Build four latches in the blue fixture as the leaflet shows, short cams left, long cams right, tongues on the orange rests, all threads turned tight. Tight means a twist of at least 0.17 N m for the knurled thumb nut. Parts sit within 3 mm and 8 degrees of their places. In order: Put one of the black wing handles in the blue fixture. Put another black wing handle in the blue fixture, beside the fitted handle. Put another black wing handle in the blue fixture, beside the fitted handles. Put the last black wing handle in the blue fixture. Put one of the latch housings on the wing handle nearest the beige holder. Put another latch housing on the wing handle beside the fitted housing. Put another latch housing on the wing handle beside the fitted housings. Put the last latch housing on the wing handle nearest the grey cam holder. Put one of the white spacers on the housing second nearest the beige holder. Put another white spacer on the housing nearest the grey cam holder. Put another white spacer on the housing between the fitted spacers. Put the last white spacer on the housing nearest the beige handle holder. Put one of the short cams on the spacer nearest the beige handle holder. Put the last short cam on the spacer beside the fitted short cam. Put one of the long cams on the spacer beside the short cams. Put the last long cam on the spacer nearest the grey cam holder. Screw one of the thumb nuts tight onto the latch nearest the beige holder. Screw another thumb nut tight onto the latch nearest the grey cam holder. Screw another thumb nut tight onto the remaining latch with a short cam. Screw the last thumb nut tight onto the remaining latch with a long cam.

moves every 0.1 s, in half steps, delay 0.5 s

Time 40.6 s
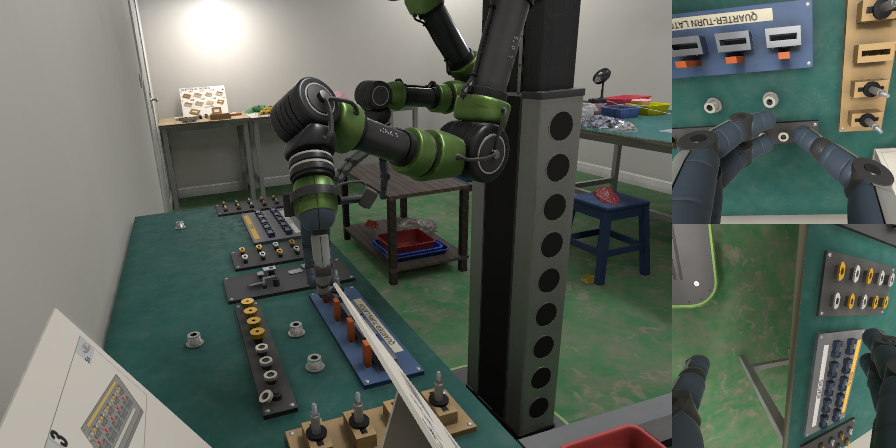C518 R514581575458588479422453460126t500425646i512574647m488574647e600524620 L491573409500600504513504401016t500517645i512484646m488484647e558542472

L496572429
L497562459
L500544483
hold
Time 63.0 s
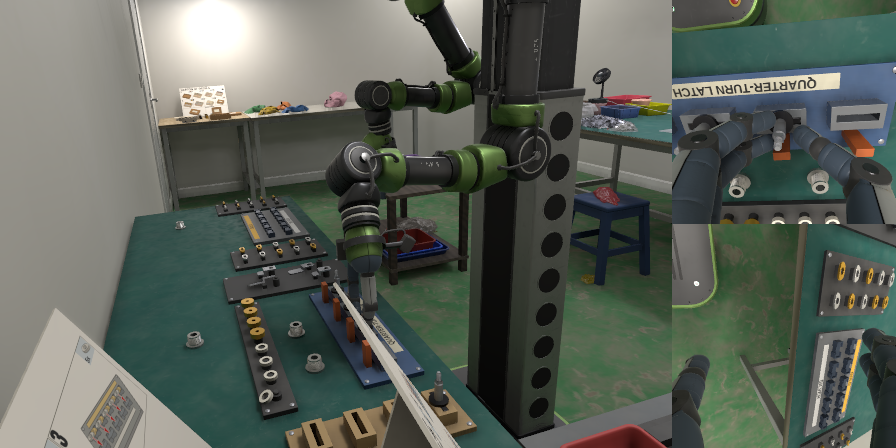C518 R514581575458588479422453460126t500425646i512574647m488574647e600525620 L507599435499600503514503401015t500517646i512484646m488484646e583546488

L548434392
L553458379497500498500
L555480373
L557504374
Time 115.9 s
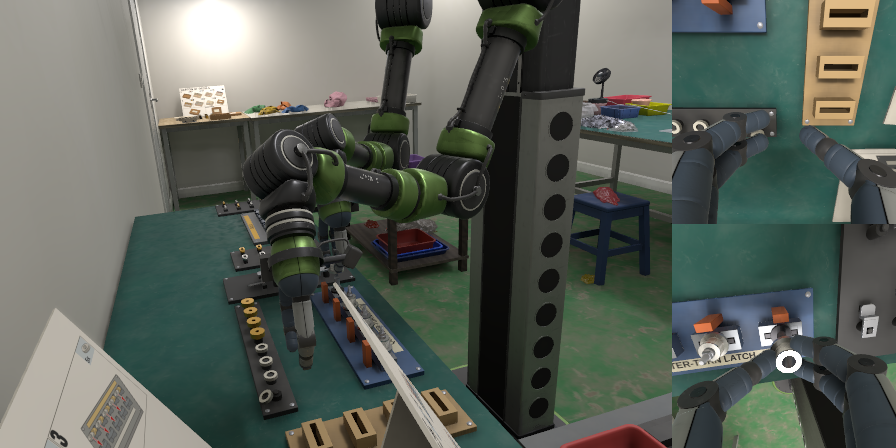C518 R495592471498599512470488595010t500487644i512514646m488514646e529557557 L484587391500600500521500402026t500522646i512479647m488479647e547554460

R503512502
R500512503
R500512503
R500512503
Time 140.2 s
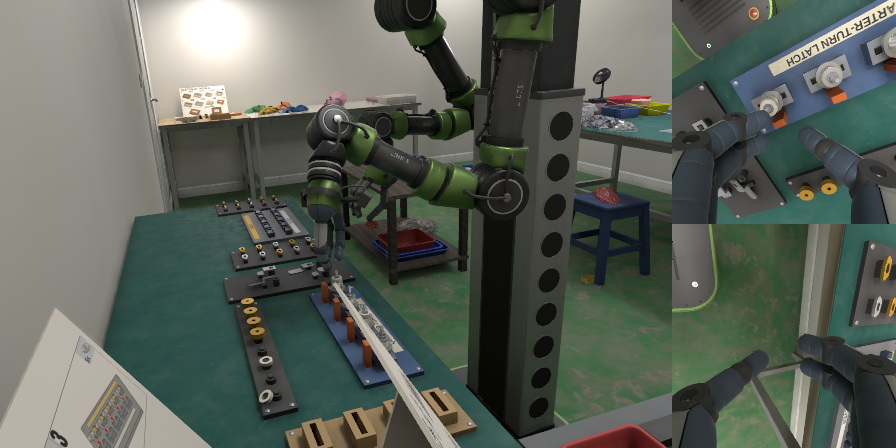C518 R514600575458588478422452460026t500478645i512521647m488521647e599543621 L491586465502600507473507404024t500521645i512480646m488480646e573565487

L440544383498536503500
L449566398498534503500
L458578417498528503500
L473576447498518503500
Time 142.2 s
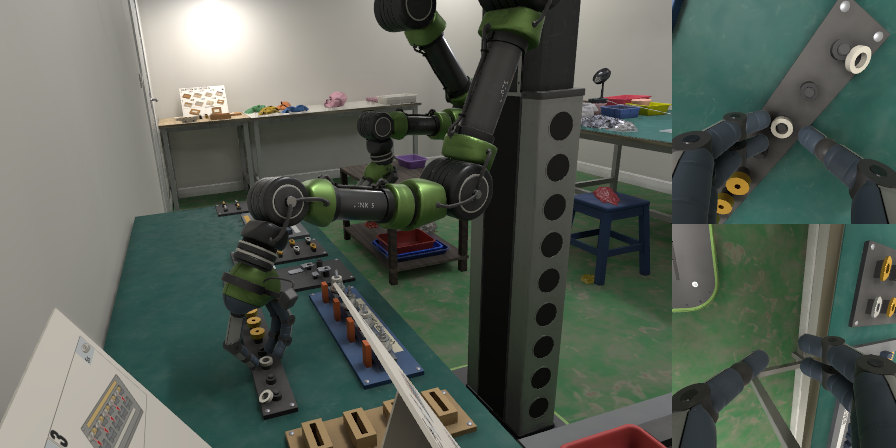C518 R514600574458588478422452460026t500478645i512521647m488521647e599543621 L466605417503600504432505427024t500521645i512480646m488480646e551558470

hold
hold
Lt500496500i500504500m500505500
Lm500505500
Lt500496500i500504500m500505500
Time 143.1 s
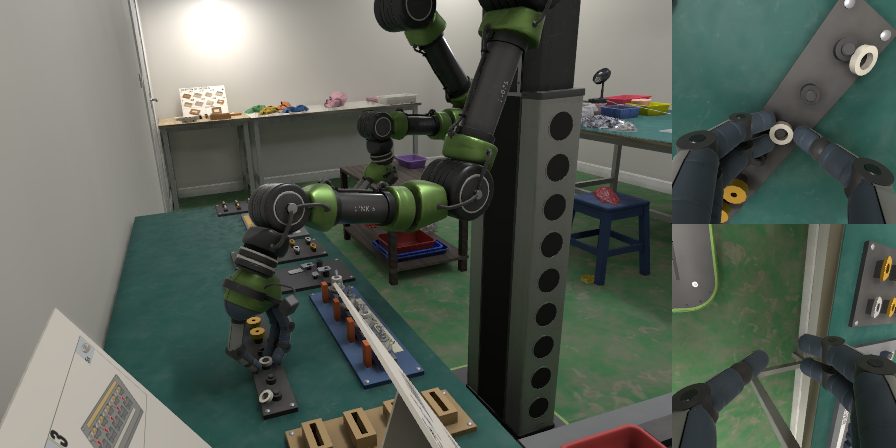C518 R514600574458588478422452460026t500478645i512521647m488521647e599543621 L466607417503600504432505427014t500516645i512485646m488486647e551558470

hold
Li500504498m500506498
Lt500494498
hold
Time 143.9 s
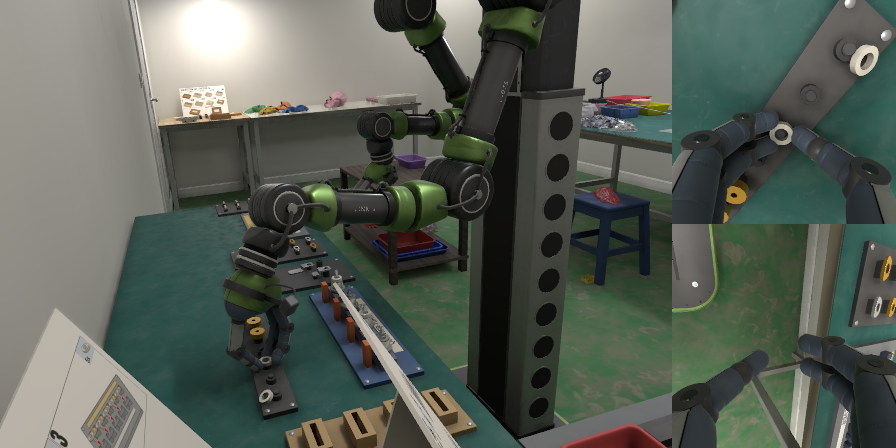C518 R514600574458588478422452460026t500478645i512521647m488521647e599543621 L466607417503600504432505427010t500514644i512487646m488488646e551558470

L507426507500496500500m500507498
L516396516500490500500
L528380527500482500500i500505498m500507497
L542376541500472500500t500492497i500506498m500508497
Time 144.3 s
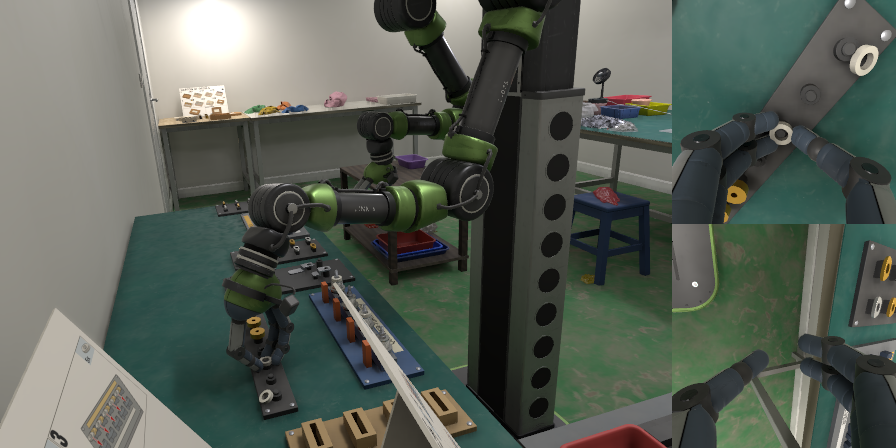C518 R514600574458588478422452460026t500478645i512521647m488521647e599543621 L466607417503600504432505427009t500514644i512487646m488488646e551558470

L558388560501462498500t500491497
L572406575501452498500
L585436588501444498500
L593468597501438498500
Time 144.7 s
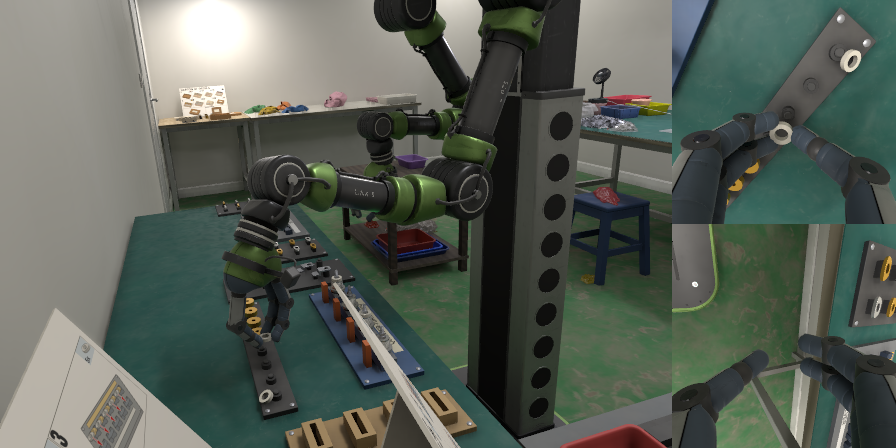C518 R514600574458588478422452460026t500478645i512521647m488521647e599543621 L467594419503600504435505425009t500514645i512487646m488488647e551558470

L597502599501438498500
L595530598501440498500
L586558587502448497500
L570582571502456497500
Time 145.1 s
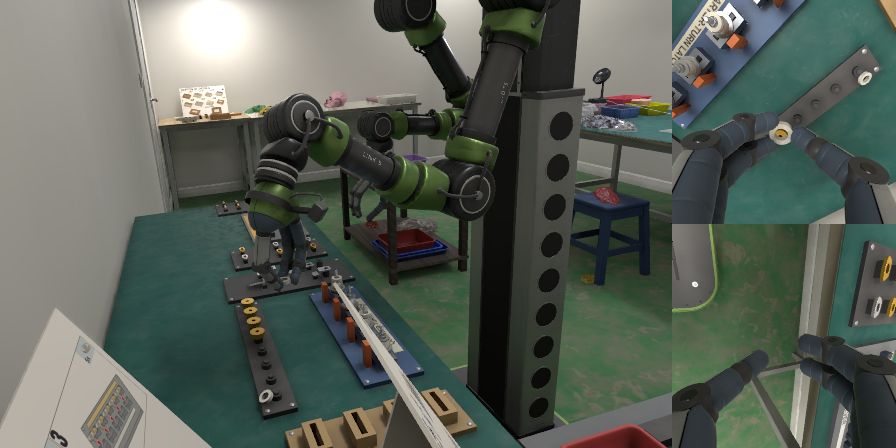C518 R514600574458588478422452460026t500478645i512521647m488521647e599543621 L479575431501600505457505410009t500513645i512487646m488489647e555560475

L549588549501470496500
L529576528500482497500
L514550512
L505526503
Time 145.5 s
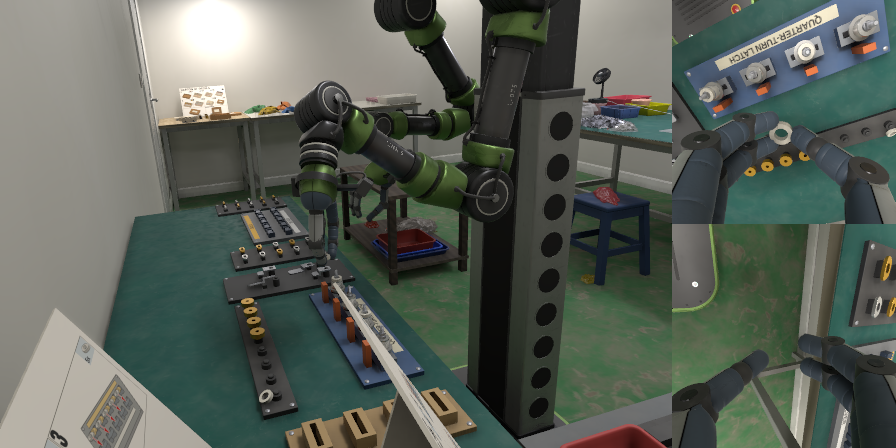C518 R514600575458588478422452460026t500478645i512521647m488521647e599543621 L493577445499600505486505401009t500513645i512487646m488489647e564563481

hold
hold
L502500501
hold
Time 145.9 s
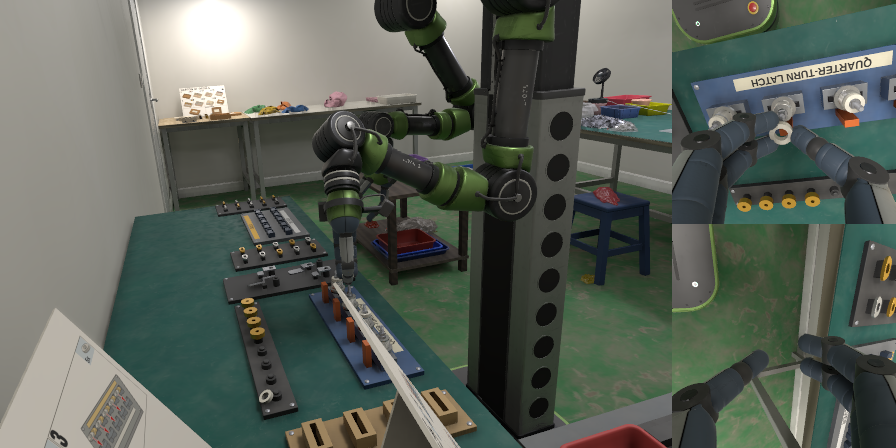C518 R514600575458588478422452460026t500478645i512521647m488521647e599543621 L500590453500600505504505400009t500513645i512487646m488489647e577565486

hold
L500504500500500503500
L500508500502500504500
L501510498
L503512500
L503512500
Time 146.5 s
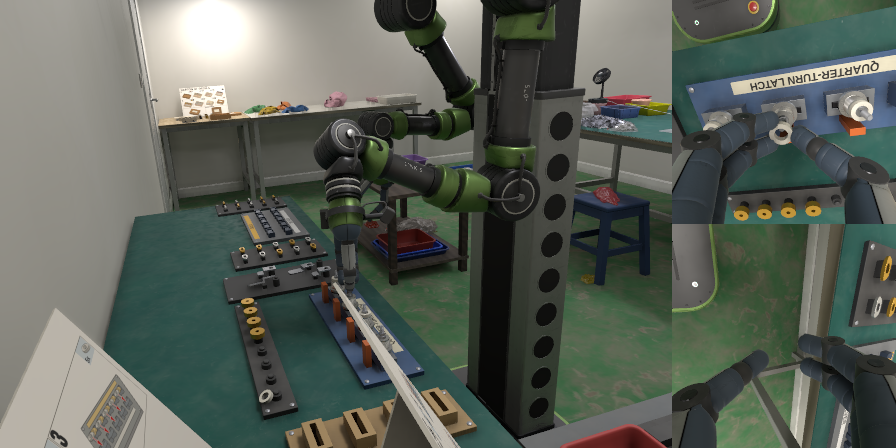C518 R514600575458588478422452460026t500478645i512521647m488521647e599543621 L501592453500600505504505400009t500513645i512487646m488489647e579565487

L502512501
L500512500
L500512500
L500512500
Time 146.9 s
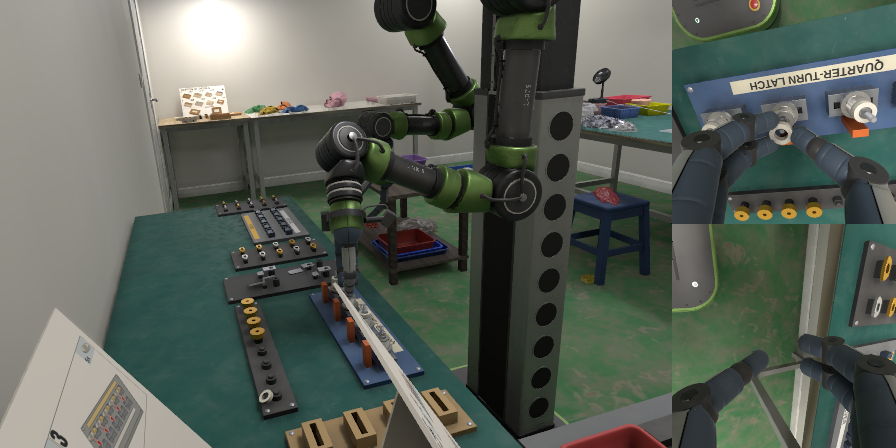C518 R514600575458588478422452460026t500478645i512521647m488521647e599543621 L501594453499600506504506400009t500513645i512487646m488489647e580565487

L500512500
L502512501
L502512501
hold
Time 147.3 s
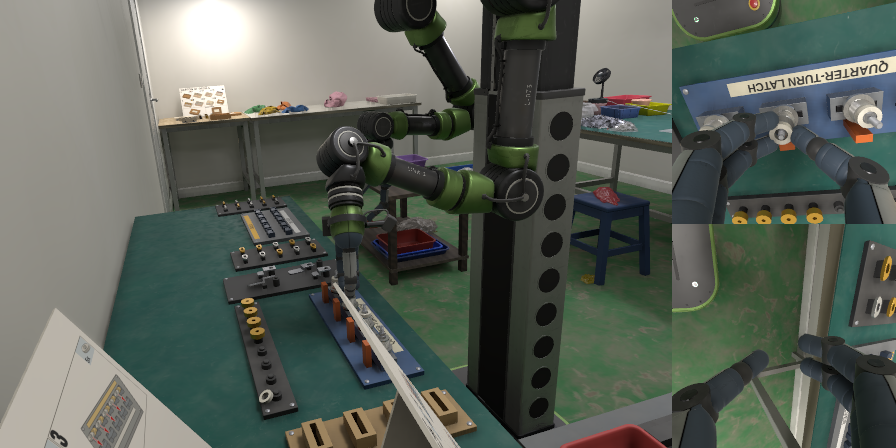C518 R514600575458588478422452460026t500478645i512521647m488521647e599543621 L501596453498600506504506400009t500513645i512487646m488489647e581565487

hold
L500498500
hold
hold
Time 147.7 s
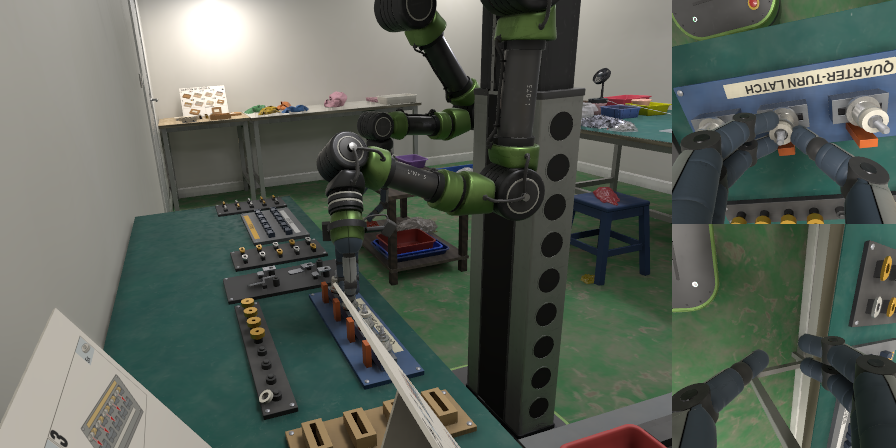C518 R514600575458588478422452460026t500478645i512521647m488521647e599543621 L501598453498600506504506400009t500513645i512487646m488489647e581565487

hold
L502500501
hold
Lt500496498i500503499m500504498
Lt500499500i500501500m500501500
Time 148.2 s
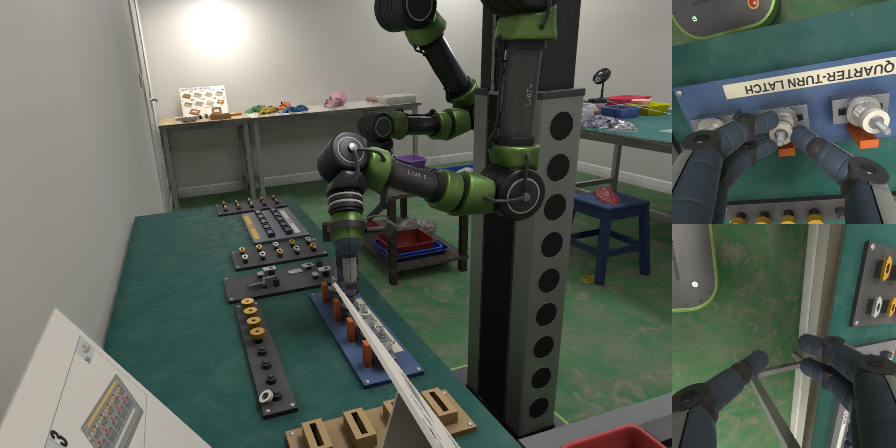C518 R514600575458588478422452460026t500478645i512521647m488521647e599543621 L501598453498600506504506400009t500513645i512487646m488489647e581565487

Lt500502500i500498500m500498500
Lt500503500i500497500m500497500
Lt500504500i500496500m500496500
Lt500508500i500491500m500489500
Lt500509500i500491500m500488500
hold
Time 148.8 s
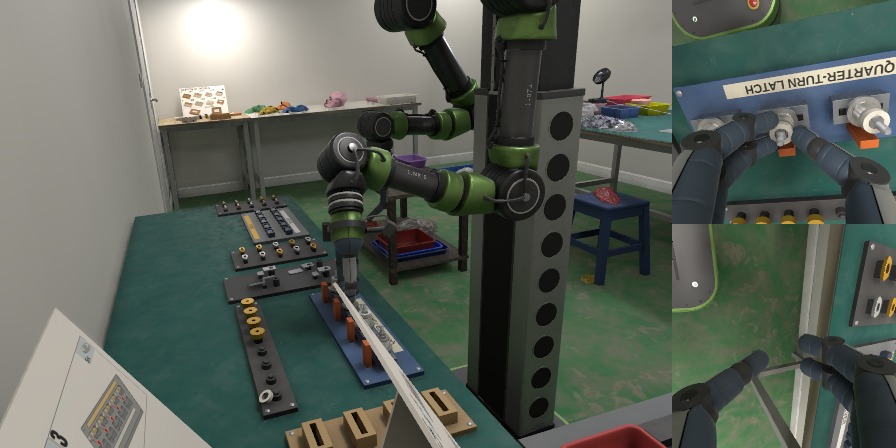C518 R514600575458588478422452460026t500478645i512521647m488521647e599543621 L501598453498600506504506400010t500514645i512487646m488488647e581565487

Li500496501
Lt500502501m500499500
L500488500
L500466500t500501500
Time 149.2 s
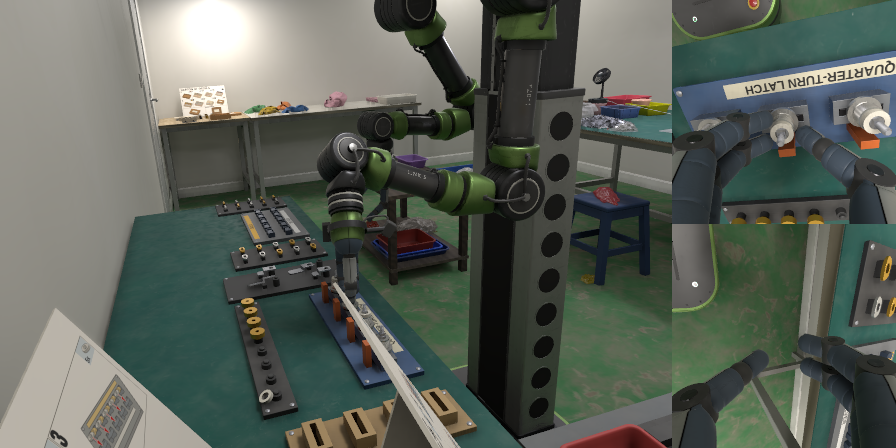C518 R514600575458588478422452460026t500478645i512521647m488521647e599543621 L501598453498600506504506400023t500521645i512480646m488481647e581565487

L500450500
L503446500
L501458498
L503476500
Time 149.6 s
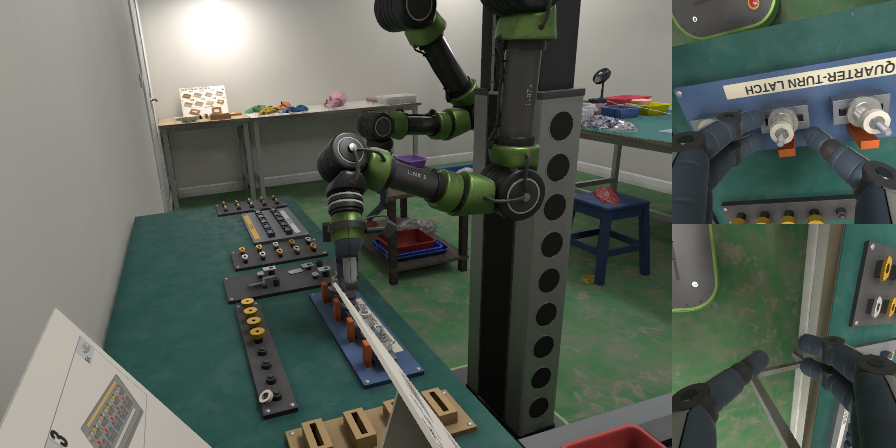C518 R514600575458588478422452460026t500478645i512521647m488521647e599543621 L501598453498600506504506400035t500526645i512475647m488474647e581565487

L502490501
hold
L500498500
hold
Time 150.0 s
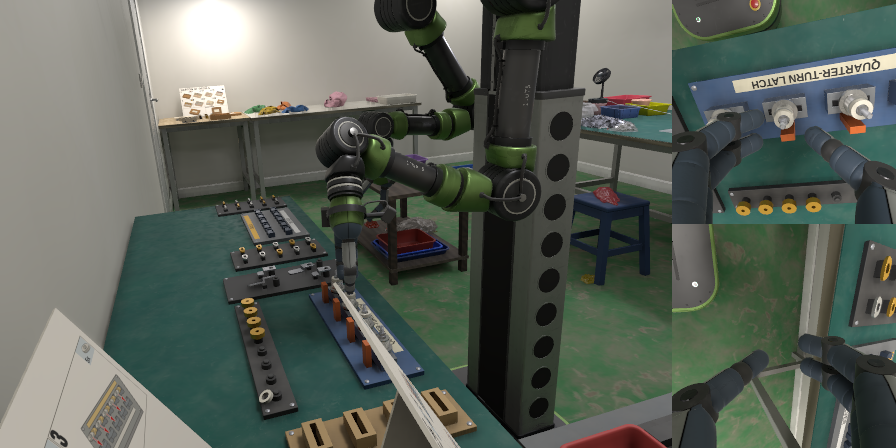C518 R514600575458588478422452460026t500478645i512521647m488521647e599543621 L501590453498600506504506400035t500527645i512475647m488475647e579565487

Li500499500m500499500
Lt500507503i500493502m500493502
Lt500521505i500477504m500478504
Lt500538502i500464502m500464502
Lt500539498i500463498m500463498
Li500472496m500473496
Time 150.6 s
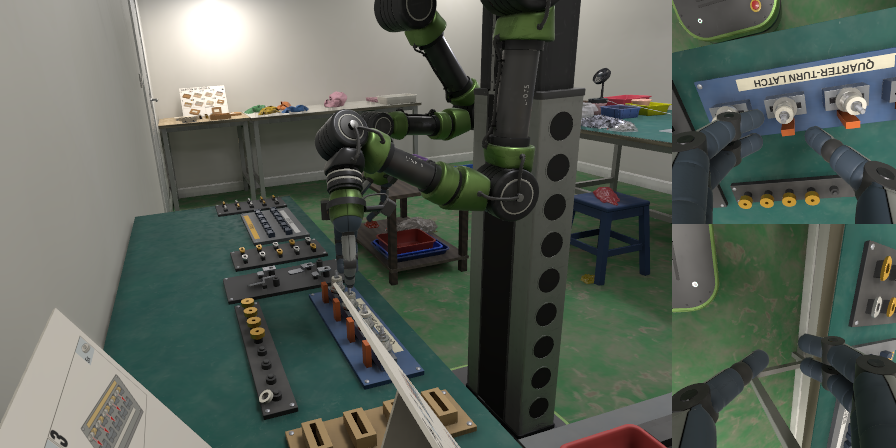C518 R514600575458588478422452460026t500478645i512521647m488521647e599543621 L501588453498600506504506400035t500527645i512475647m488475647e578565487

Lt500515496i500484496m500483496
Lm500492498
Lt500503499i500497499
L500498500t500496500i500504500m500504500
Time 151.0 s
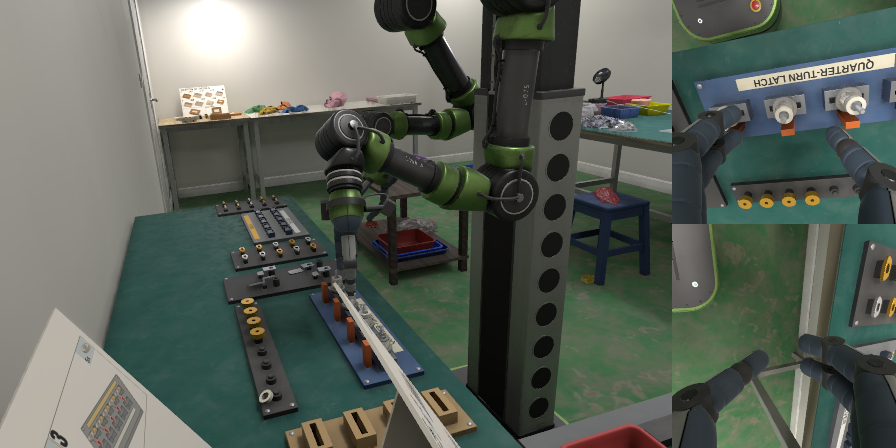C518 R514600575458588478422452460026t500478645i512521647m488521647e599543621 L501588453498600506504506400088t500554650i512448651m488448651e578565487

L494488488501502498500t500488500i500512500m500512500
L486476475504506498500t500488500m500512500
L473470454509510494500t500489500i500511500m500511500
L463474435511514491500t500489500i500511500m500511500
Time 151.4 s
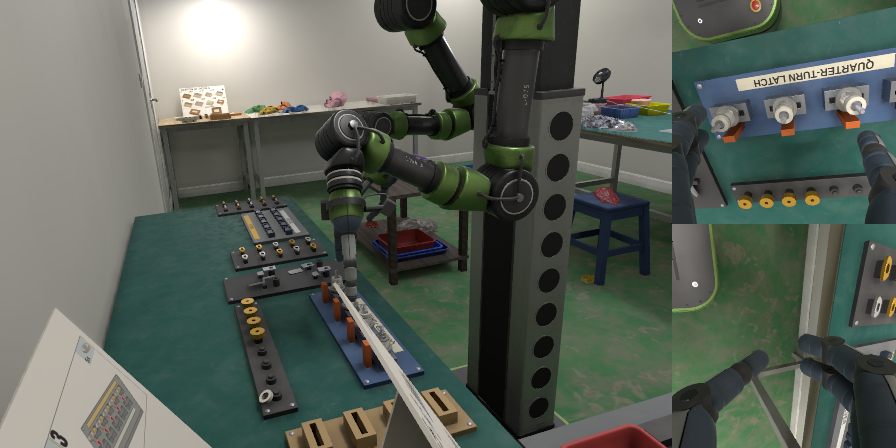C518 R514600575458588478422452460026t500478645i512521647m488521647e599543621 L501588453498600506504506400126t500575645i512427647m488427646e578565487

L454480419514518488500t500489500i500511500m500511500
L448488410515522486500t500489500i500511500m500511500
L444494405515524486500t500489499i500511498m500511498
L443496404515524486500t500489494i500511494m500512493
L443498404515526486500t500488489i500512488m500512488
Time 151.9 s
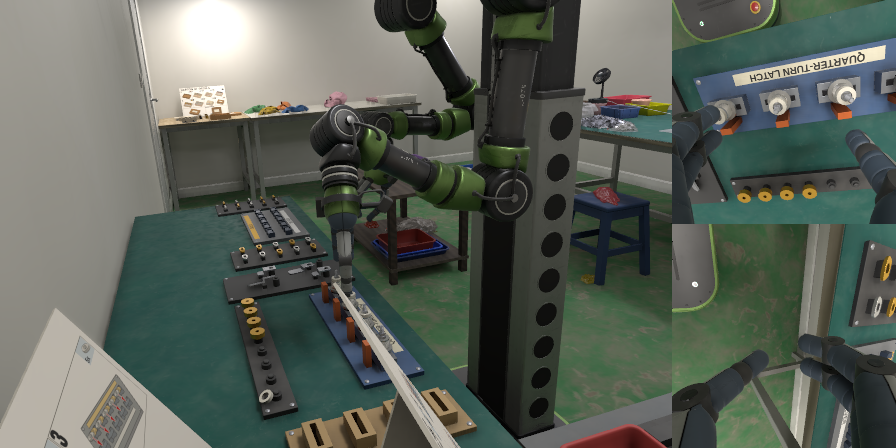C518 R514600575458588478422452460026t500478645i512521647m488521647e599543621 L499586450500600508501508400106t500562646i512439647m488440647e573565485

L444502405513526485500t500487485i500512486m500512486
L444510405513528485500t500489489i500511489m500511490
L447518409510528485500t500489494i500511495m500511495
L447530412510528485500t500490497i500510498m500510498
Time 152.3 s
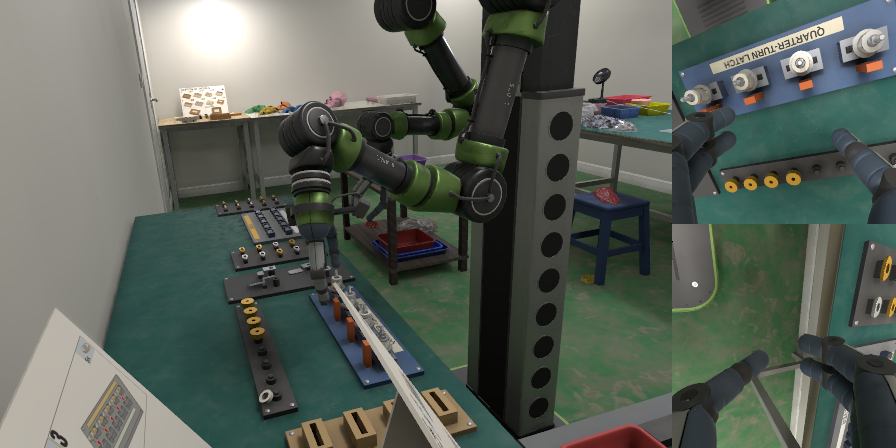C518 R514600574458588478422452460026t500478645i512521647m488521647e599543621 L490583436510598517491518402079t500549646i512453647m488453646e558561476

L449542416508526486500t500488499i500512499m500511499
L453554424506524487500t500497499i500502499m500502499
L461562434505522489500t500496498i500503499m500503499
L468566448504518491500t500499500i500501500m500501500
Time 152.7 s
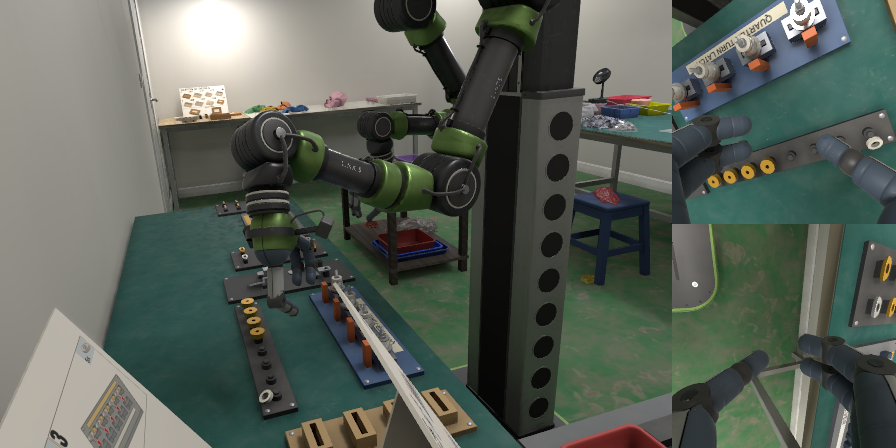C518 R514600574458588478422452460026t500478645i512521647m488521647e599543621 L480584419522595523478528406047t500533632i512469632m488469632e543553464

L476566461502514494500t500497500i500503500m500502500
L484556477500510497500t500495498i500504499m500504499
L492544490t500500501i500500501m500500501
L497526498t500498500i500502500m500502500
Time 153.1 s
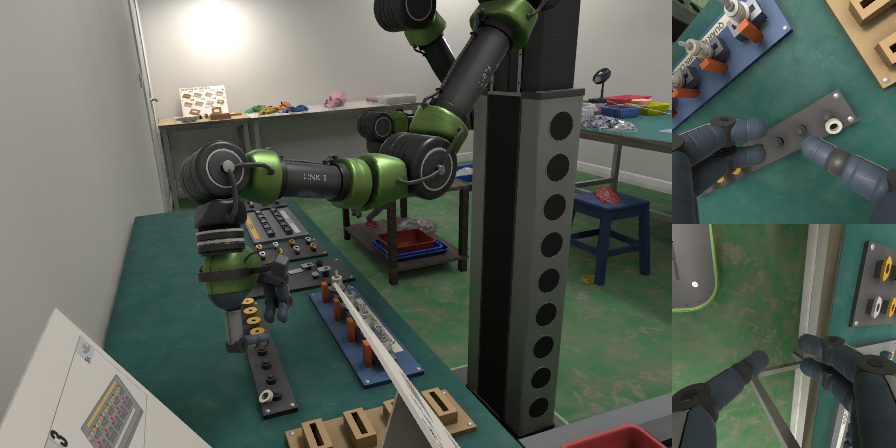C518 R514600574458588478422452460026t500478645i512521647m488521647e599543621 L472590404535590524467536413024t500521629i512480630m488480630e530541453

L500512500t500500502i500501501m500501501
Lt500498500i500502500m500502500
L502500501500500500500t500501500i500500501m500500501
Lt500500501m500501500
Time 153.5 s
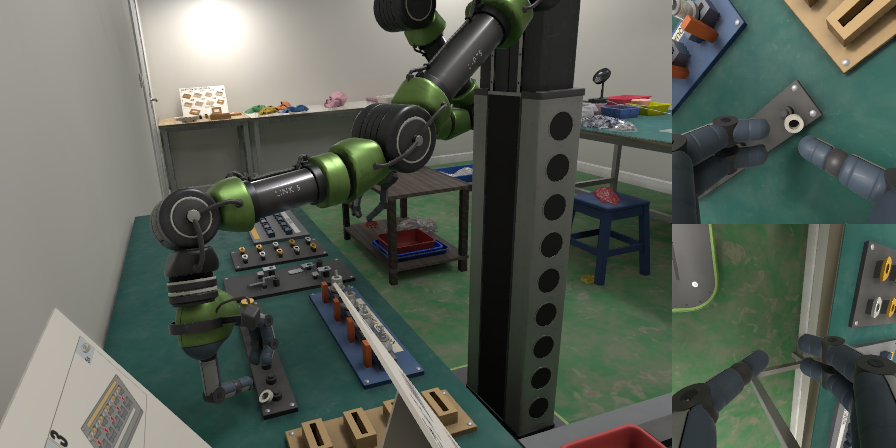C518 R514600574458588478422452460026t500478645i512521647m488521647e599543622 L467601396542587523461541417021t500519628i512482630m488481630e521528446

hold
hold
hold
Lt500500499i500500499
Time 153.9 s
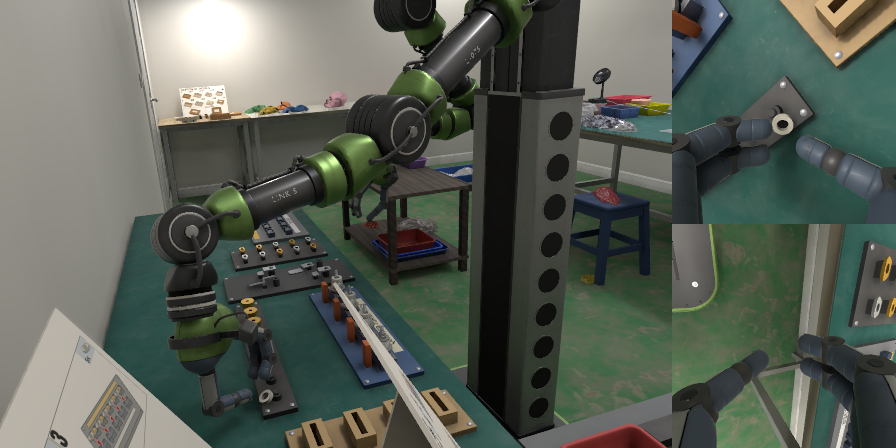C518 R514600574458588478422452460026t500478645i512521647m488521647e599543622 L467605396542588522460540418018t500518629i512483630m488483630e519526445

hold
L502496504
hold
hold
L503498502
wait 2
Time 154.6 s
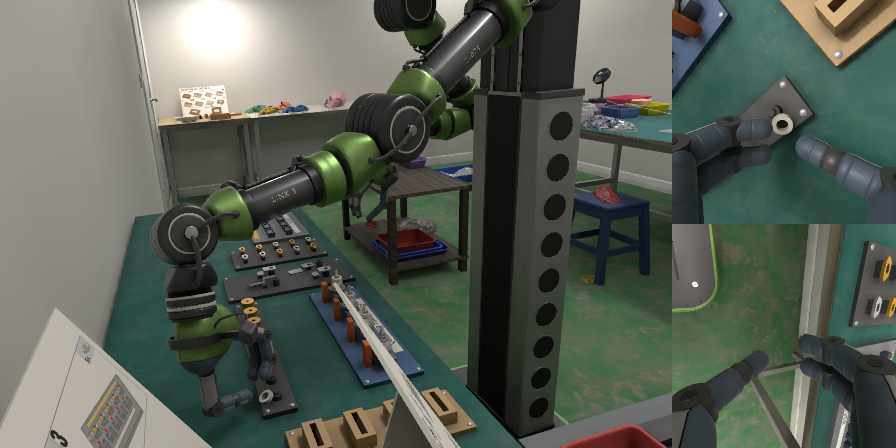C518 R514600574458588478422452460026t500478645i512521647m488521647e599543622 L467605396542588523460541418018t500518629i512483630m488484630e519525445

hold
L503500502
L505502503
L507506505
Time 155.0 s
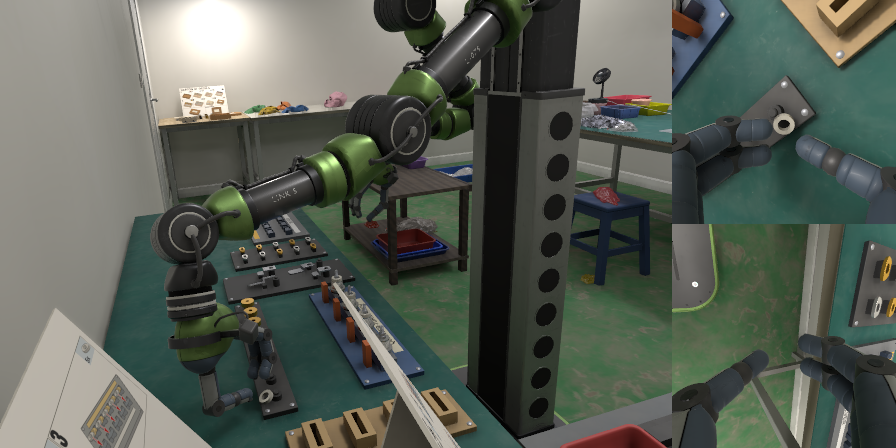C518 R514600574458588478422452460026t500478645i512521647m488521647e599543622 L467605396542588523460541418018t500518629i512483630m488484630e519526445

L508508503
L508510503
L508510503
L507510505
L508510506
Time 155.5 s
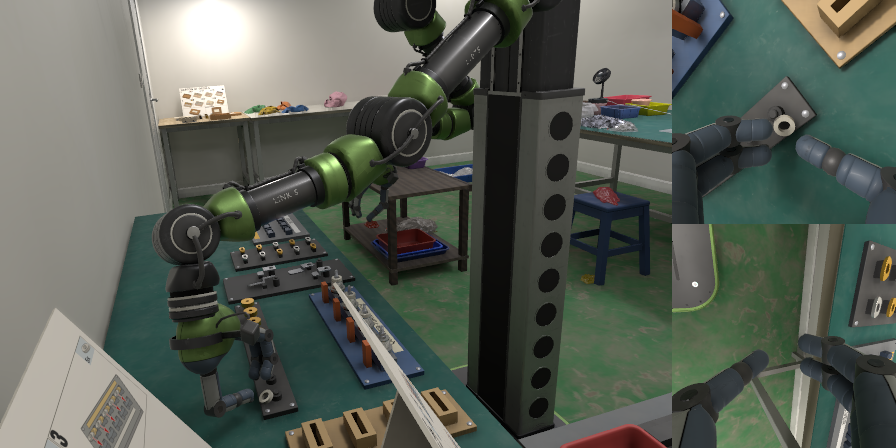C518 R514600574458588478422452460026t500478645i512521647m488521647e599543622 L467605396542588523460541418018t500518629i512483630m488484630e520527445

L508510506
L508510506
hold
L503502502
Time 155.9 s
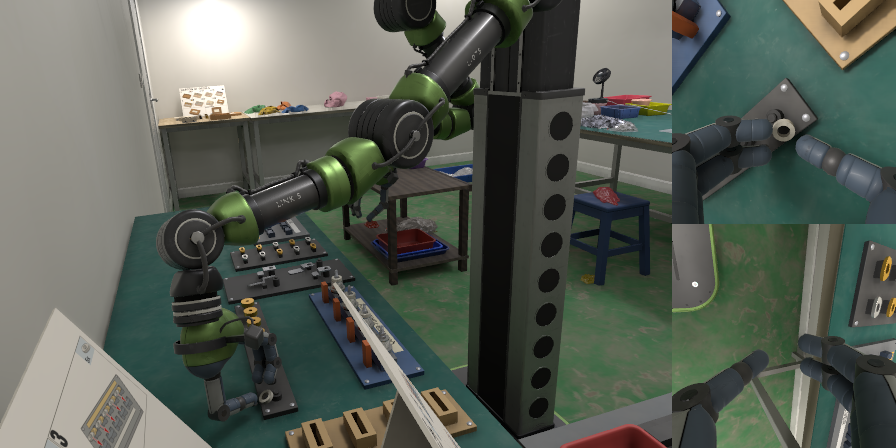C518 R514600574458588478422452460026t500478645i512521647m488521647e599543622 L468607397542588523460541418018t500518629i512483630m488484630e520528445

hold
hold
L502498501
hold
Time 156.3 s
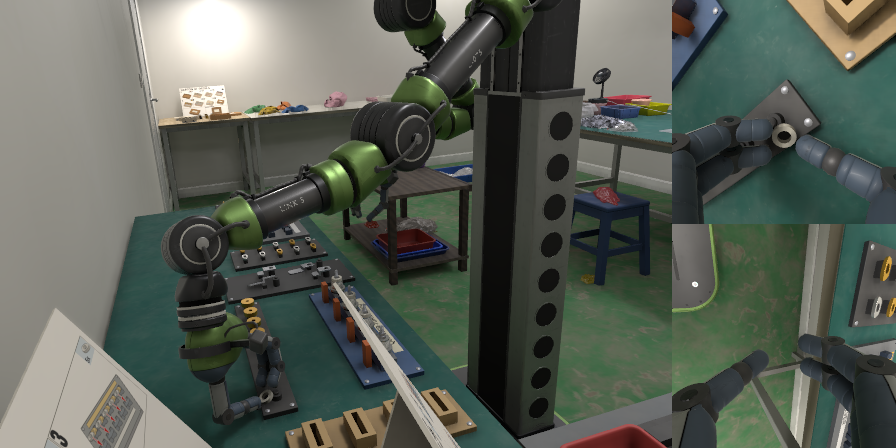C518 R514600574458588478422452460026t500478645i512521647m488521647e599543622 L469609397542588523460541418018t500518629i512483630m488484630e521529446

Lt500496500i500504500m500504500
Lm500505500
Lt500496500i500505500m500505500
Lt500496500i500505500m500505500
Lt500496500i500505500m500505500
Lt500496500i500502500m500505500
Lt500501500i500500499m500505500
Lt500499499i500501499m500501499
